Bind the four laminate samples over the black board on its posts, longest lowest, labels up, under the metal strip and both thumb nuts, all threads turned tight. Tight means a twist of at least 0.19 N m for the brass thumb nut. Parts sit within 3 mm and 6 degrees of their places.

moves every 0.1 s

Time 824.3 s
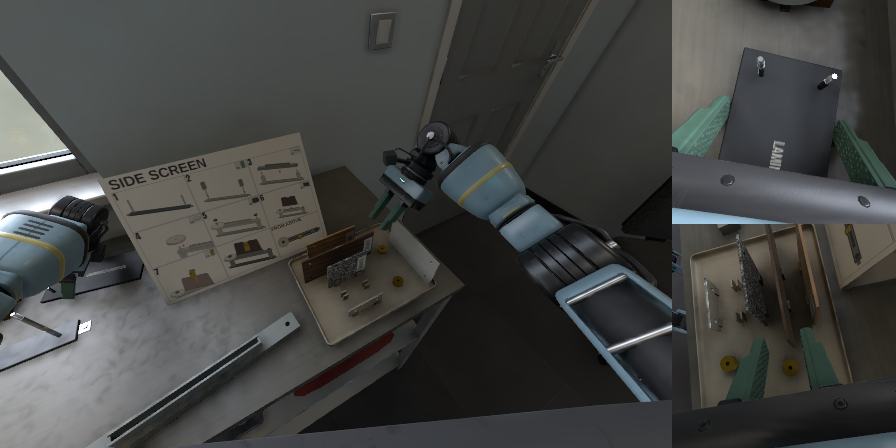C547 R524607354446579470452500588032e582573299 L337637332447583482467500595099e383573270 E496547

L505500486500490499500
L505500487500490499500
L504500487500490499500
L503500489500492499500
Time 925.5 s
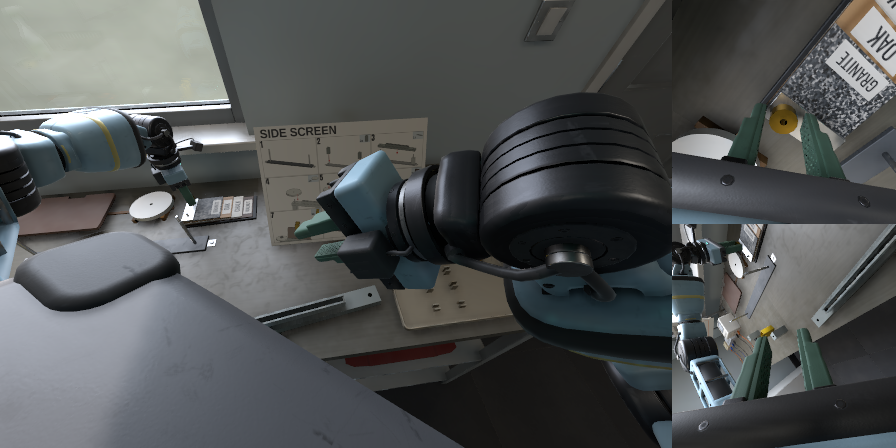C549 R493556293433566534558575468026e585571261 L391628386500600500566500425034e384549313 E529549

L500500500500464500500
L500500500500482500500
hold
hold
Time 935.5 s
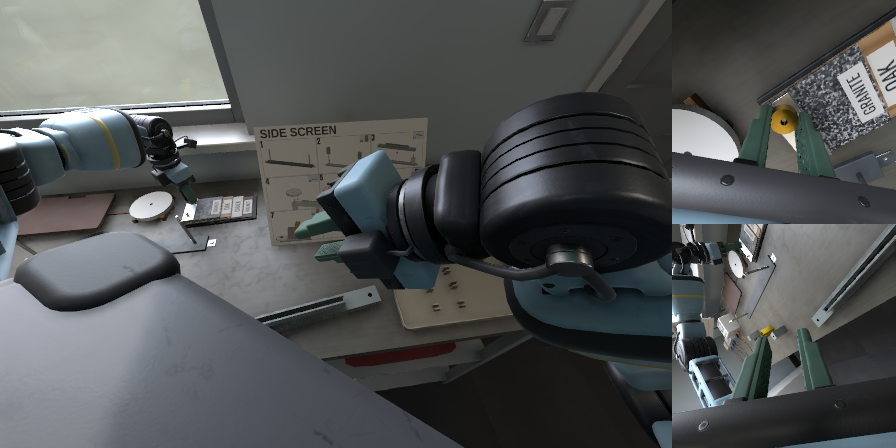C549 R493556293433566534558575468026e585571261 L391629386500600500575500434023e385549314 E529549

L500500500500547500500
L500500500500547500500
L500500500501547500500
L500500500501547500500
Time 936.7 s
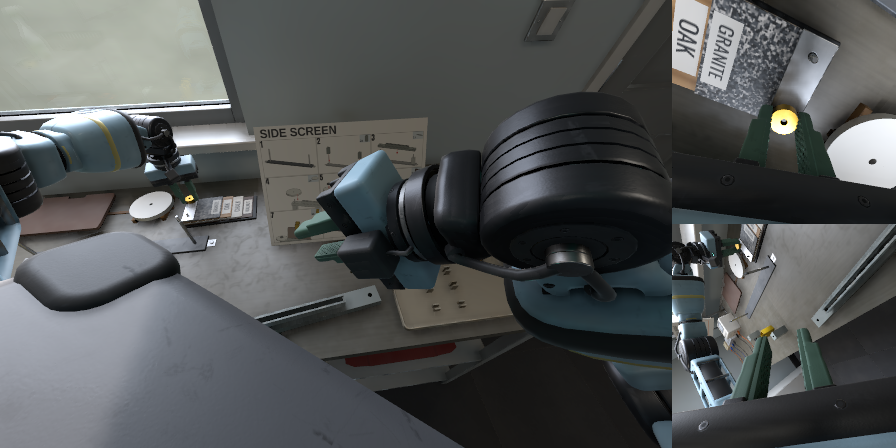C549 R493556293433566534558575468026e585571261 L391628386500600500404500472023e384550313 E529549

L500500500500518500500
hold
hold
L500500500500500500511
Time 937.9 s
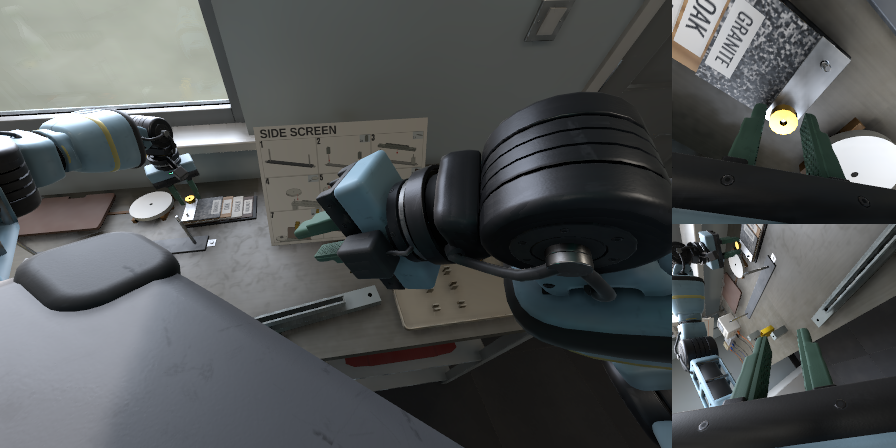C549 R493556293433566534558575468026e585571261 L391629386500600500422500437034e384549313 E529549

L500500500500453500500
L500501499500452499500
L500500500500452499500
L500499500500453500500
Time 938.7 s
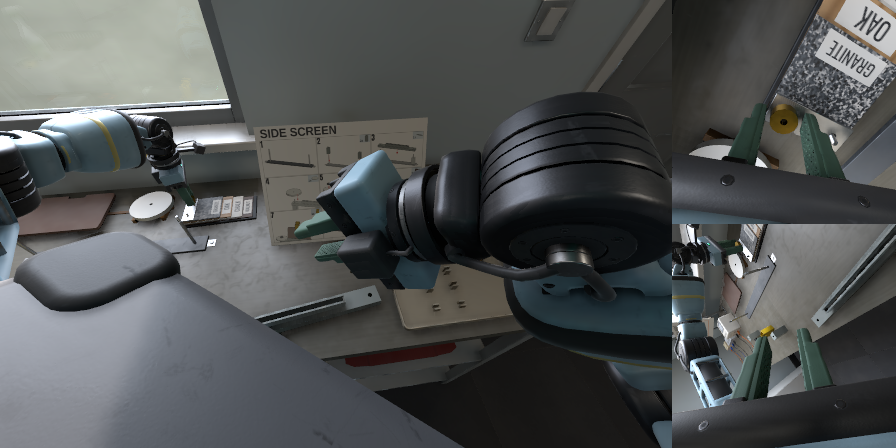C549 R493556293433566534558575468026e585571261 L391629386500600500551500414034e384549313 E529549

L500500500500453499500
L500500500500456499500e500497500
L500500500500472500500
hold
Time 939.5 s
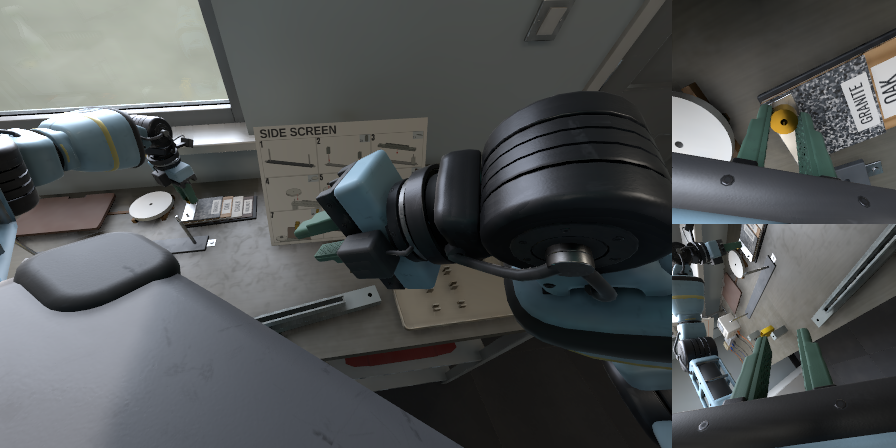C549 R493556293433566534558575468026e585571261 L391628386500600500587500451024e384549313 E529549

hold
L500500500500504500500
L500500500500520500500
L500500500500537500500
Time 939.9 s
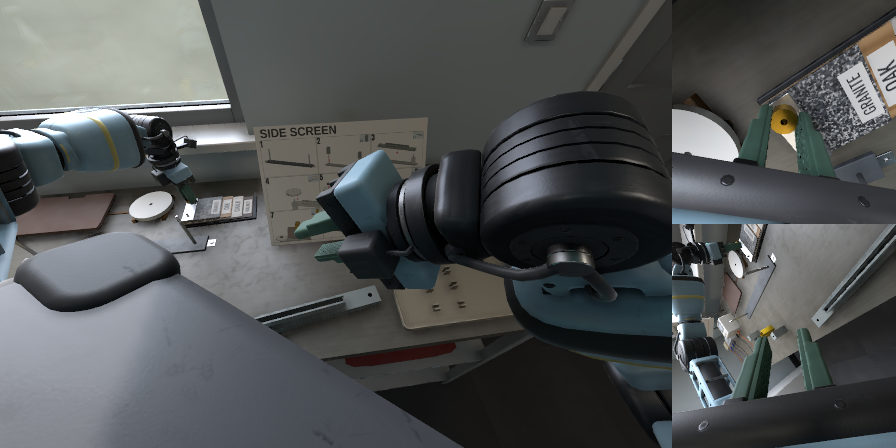C549 R493556293433566534558575468026e585571261 L391628386500600500575500434023e384549313 E529549

L500501500500546500500
L500501500500547501500
L500501500500547501500
L500501500500547500500
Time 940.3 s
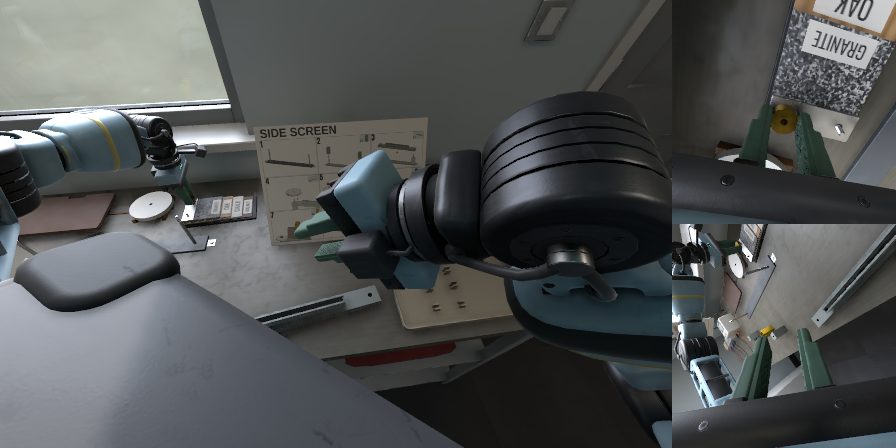C549 R493556293433566534558575468026e585571261 L391628386500600500514500401023e384549313 E529549

L500501500500548500500
L500501500500548500500e501498501
L500501500500548500500
L500501500500547500500
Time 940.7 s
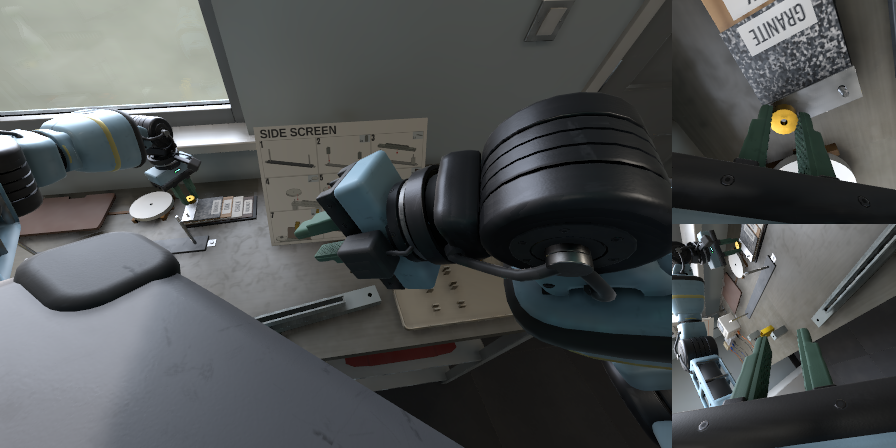C549 R493556293433566534558575468026e585571261 L391629386500600500445500416023e385549314 E529549

L500501500501547500500
L500501500501547500500
L500501500500548500500
L500501500500544500500
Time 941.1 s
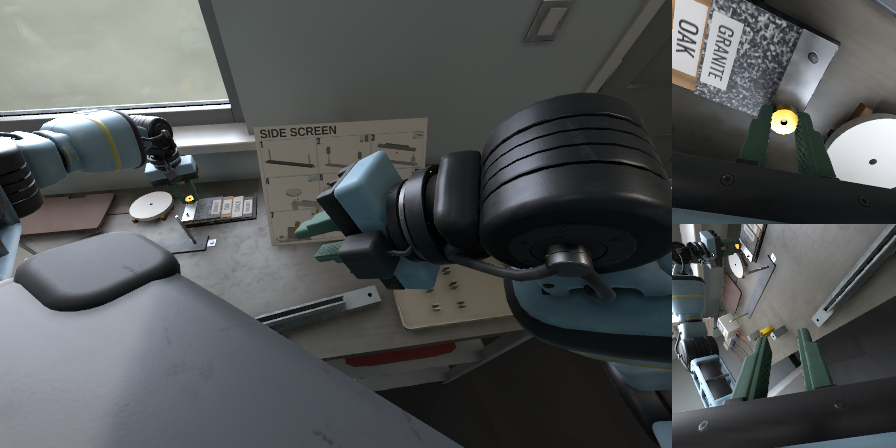C549 R493556293433566534558575468026e585571261 L391629386500600500404500472023e384550313 E529549

L500501500500528500500
hold
hold
hold
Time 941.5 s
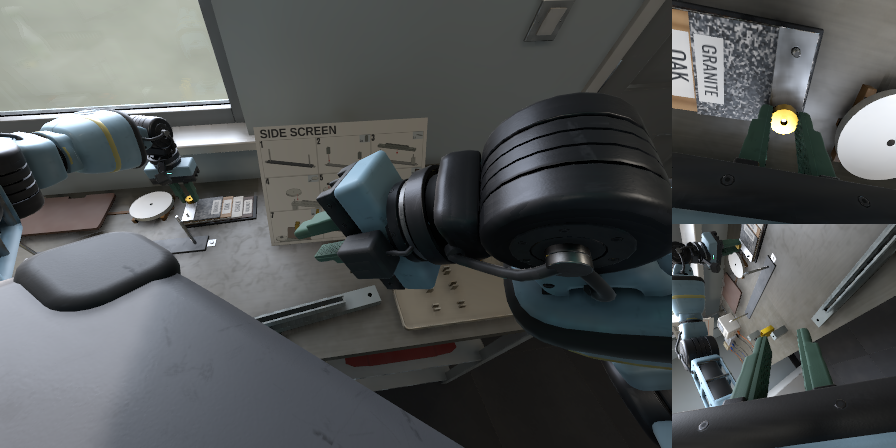C549 R493556293433566534558575468026e585571261 L391629386500600500401500488023e384550313 E529549

L500500500500500500511
hold
hold
L500500500
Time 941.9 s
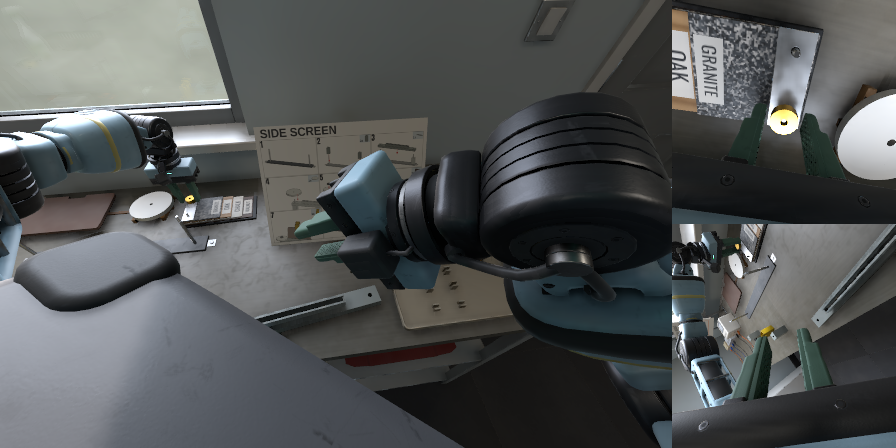C549 R493556293433566534558575468026e585571261 L391629386500600500401500488034e384550313 E529549

L500500500500489500500
L500500500500470500500
L500500500500457500500e500496500
L500500500500453500500
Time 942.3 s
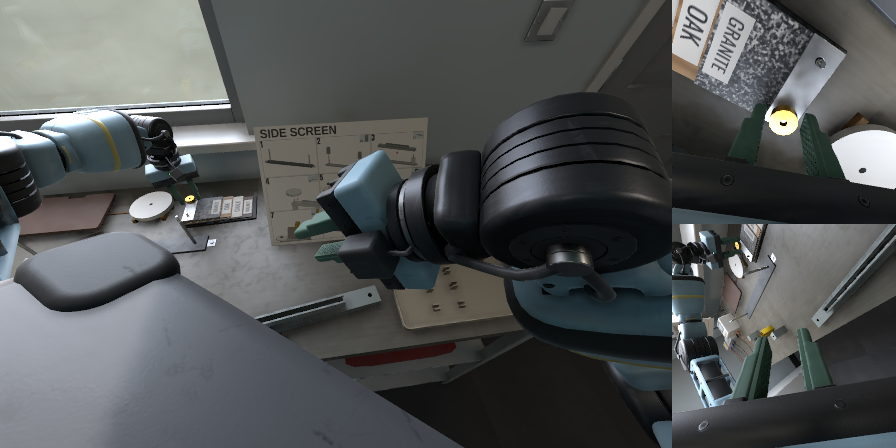C549 R493556293433566534558575468026e585571261 L391629386500600500417500444034e384549313 E529549

L500500501500452500500
L500500500500453500500
L500500500500453500500
L500500500500453500500
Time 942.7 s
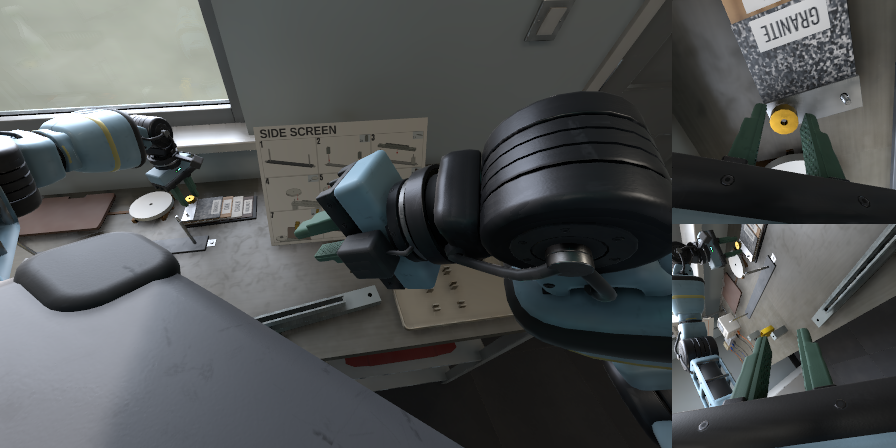C549 R493556293433566534558575468026e585571261 L391629386500600500474500403034e384549313 E529549

L500500500500453500500
L500500500500453500500
L500500500500452500500
L500500500500452500500e501496501
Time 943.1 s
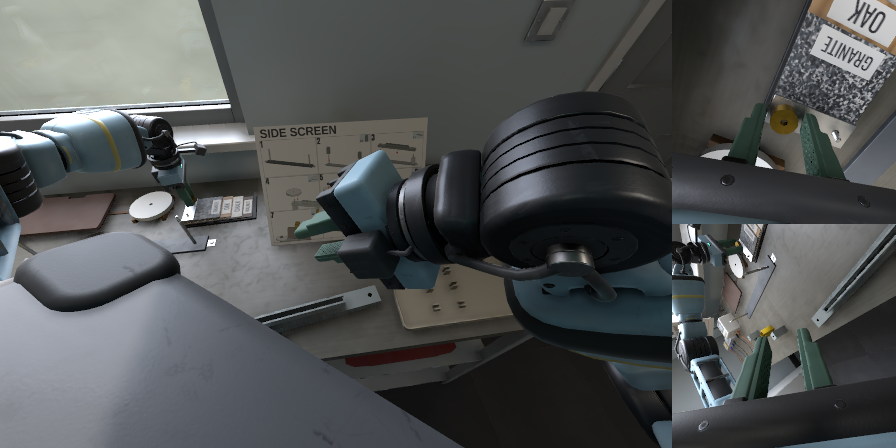C549 R493556293433566534558575468026e585571261 L391629386500600500544500410034e385550313 E529549

L500500500500453499500
L500499500500453499500
L499500499500464500500
L500500500500482501500
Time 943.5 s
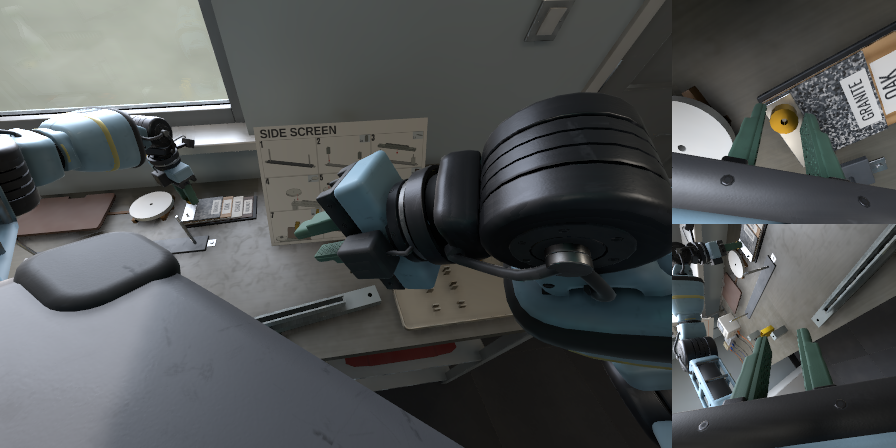C549 R493556293433566534558575468026e585571261 L391629386500600500586500450034e385549313 E529549

hold
L500500500500500500500
L500500500500500500479
hold
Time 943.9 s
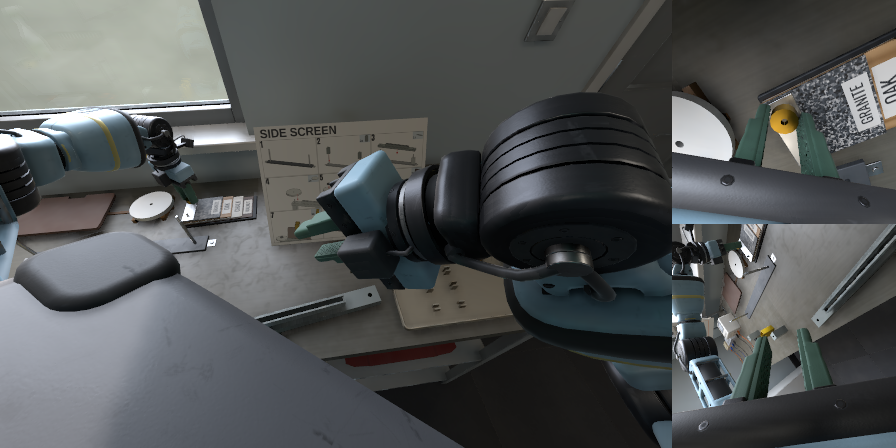C549 R493556293433566534558575468026e585571261 L391629386500600500587500451025e385549314 E529549

hold
hold
L500500500500511500500
L500501500500530500500
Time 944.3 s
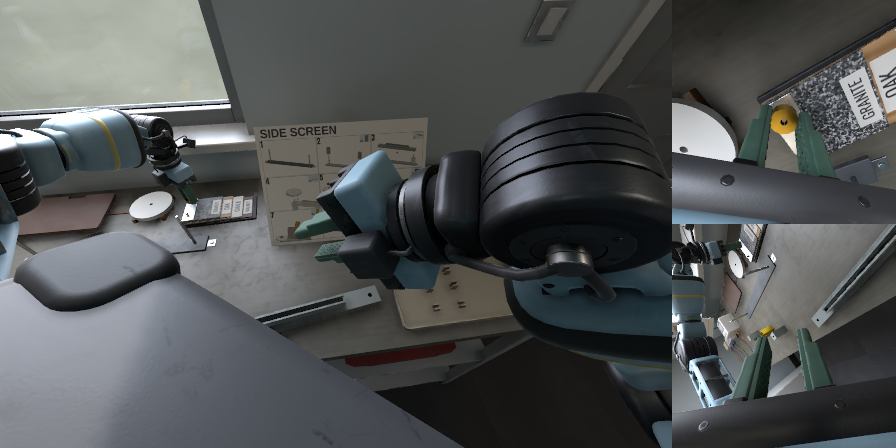C549 R493556293433566534558575468026e585571261 L391629386500600500580500440023e385549314 E529549

L500501500500543500500
L500501500500547500500
L500501500500547500500
L500501500500547500500
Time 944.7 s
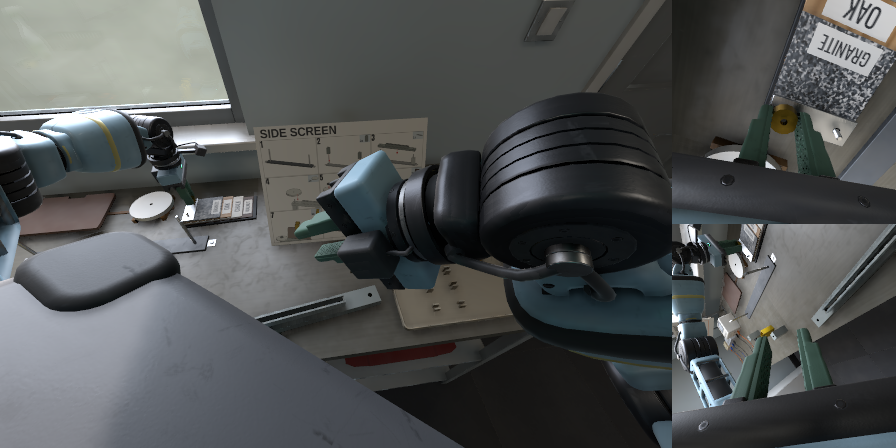C549 R493556293433566534558575468026e585571261 L391629386500600500523500403023e385549313 E529549

L500501500500547500500
L500501500500548500500
L500501500500547500500e501497501
L500501500500547500500
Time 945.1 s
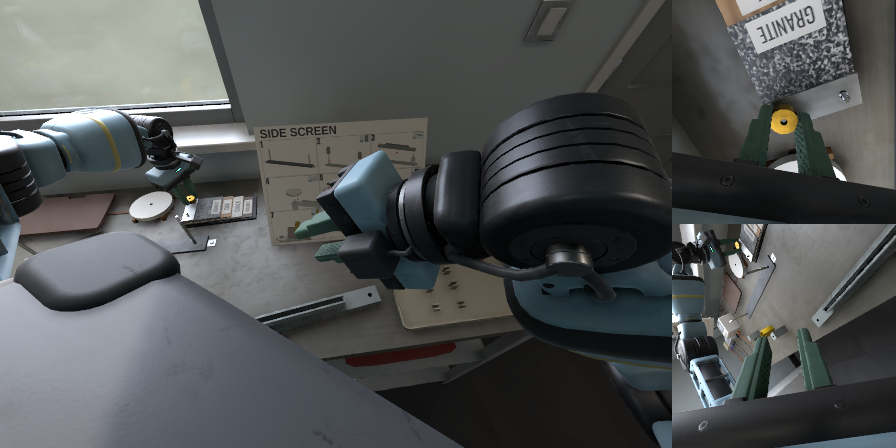C549 R493556293433566534558575468026e585571261 L391629386500600500453500412023e385549314 E529549

L500501500500547500500
L500501500501547500500
L500501500501547500500
L500501500500548500500
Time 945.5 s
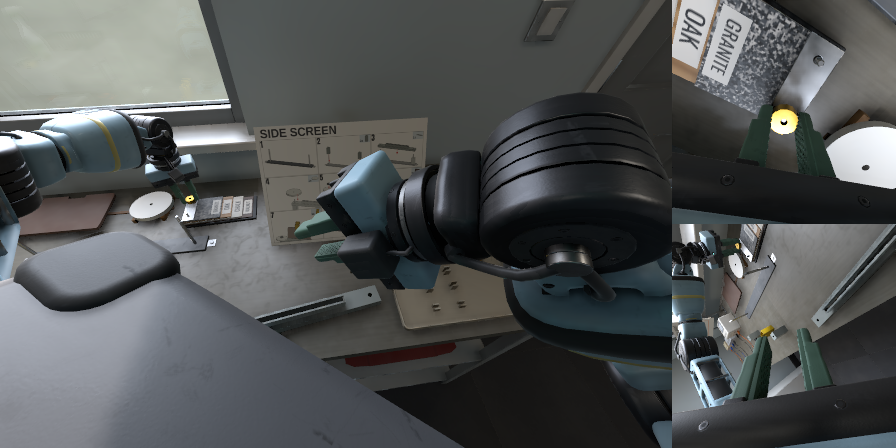C549 R493556293433566534558575468026e585571261 L391629386500600500407500464023e384550313 E529549

L500501500500537500500
L500501500500517500500
L500501500500505500500
hold
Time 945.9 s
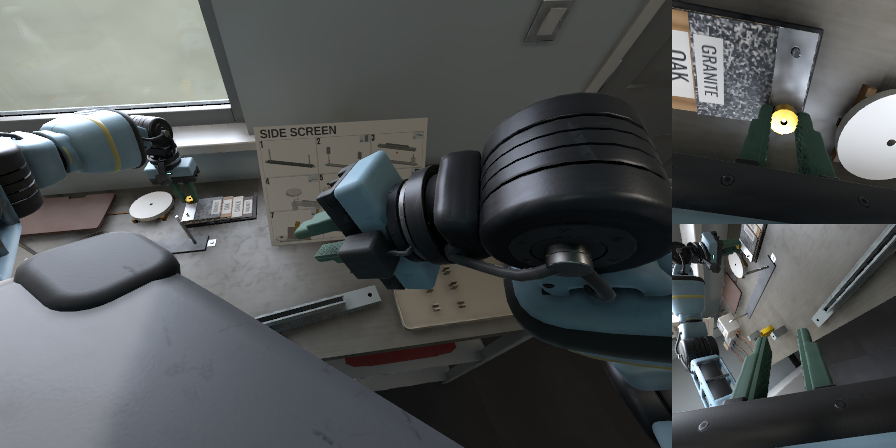C549 R493556293433566534558575468026e585571261 L391629386500600500401500488023e384550313 E529549

hold
L500501500500499500511
hold
hold
hold
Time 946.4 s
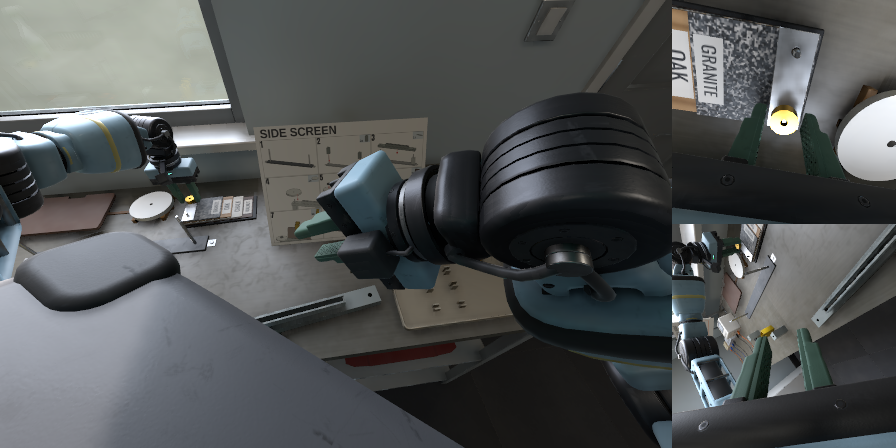C549 R493556293433566534558575468026e585571261 L391629386500600500401500487034e385550313 E529549

L500499500500490500500
L500499500500471500500
L500500500500457500500
L500500500500453500500
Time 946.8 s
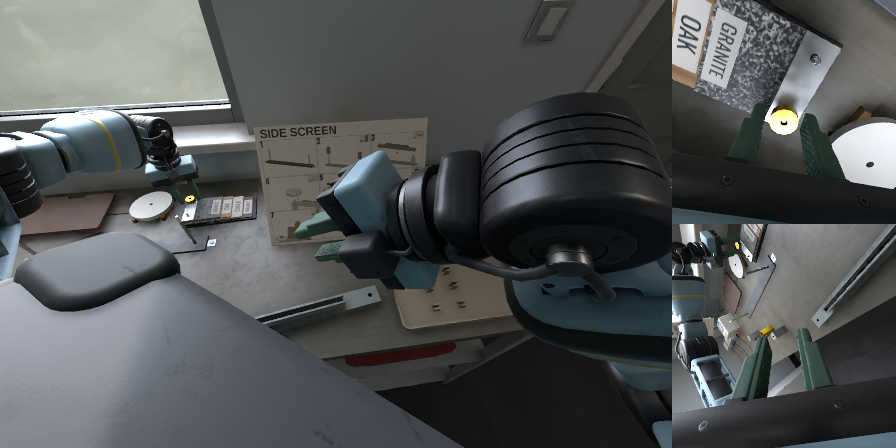C549 R493556293433566534558575468026e585571261 L391629386500600500412500452034e384550313 E529549

L500500500500453500500e501496502
L500500500500453500500
L500499501500452500500
L500500500500452499500
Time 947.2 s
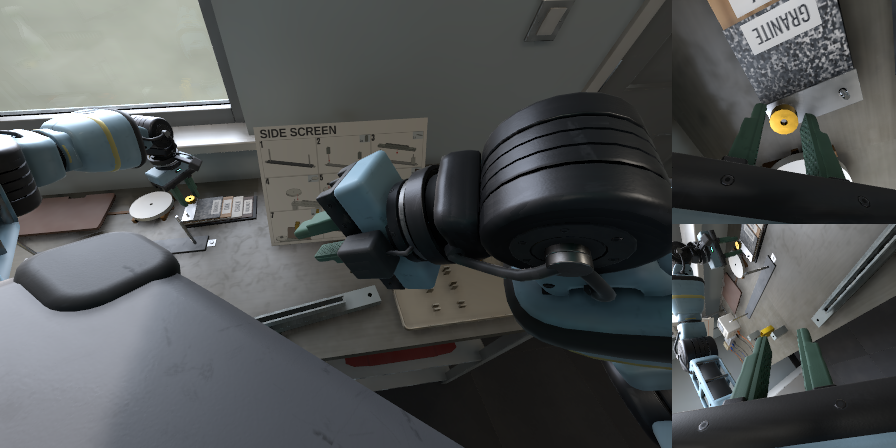C549 R493556293433566534558575468026e585571261 L391629386500600500465500406034e385549314 E529549

L500500500500453499500
L500500500500453500500
L500500500500453500500
L500500500500453500500
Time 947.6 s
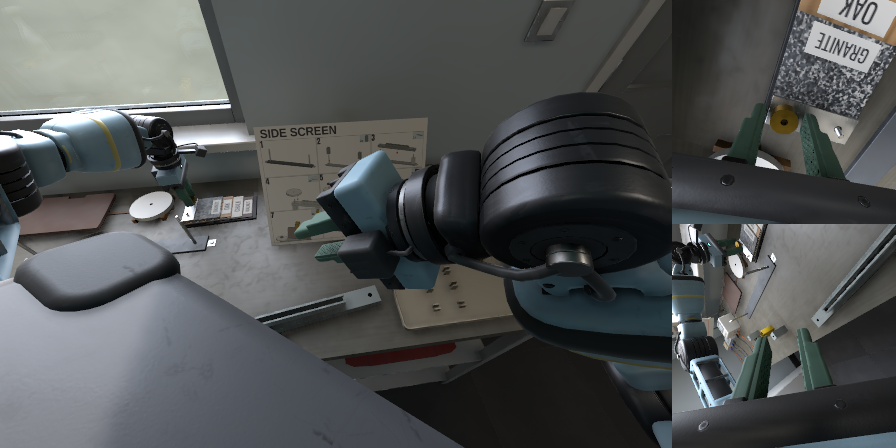C549 R493556293433566534558575468026e585571261 L391629386500600500535500406034e385549313 E529549

L500500500500453500500
L500500500500452500500
L500500500500463500500
L500500500500483500500
